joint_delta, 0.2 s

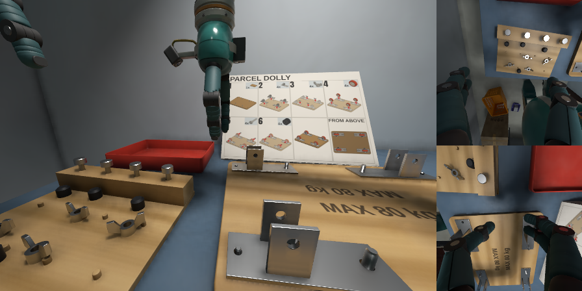R joints 124 34 -78 94 102 -90 86, 447 46 122, 1 -2 -100, 100 2 1, 49, tips 0 -33 145, 12 33 146, -12 33 147. L joints 109 104 -53 134 -59 99 -30, 329 292 208, 0 0 -100, 0 -100 0, 126, tips 0 75 145, 12 -74 147, -12 -74 147. Torso joints 399. Base. Camera 191 12 155, 96 12 -25, 13 -99 0

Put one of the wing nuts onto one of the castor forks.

R500500500501500500501501t500500500i500500500m500500500 L500501500501500499500500 B473532500
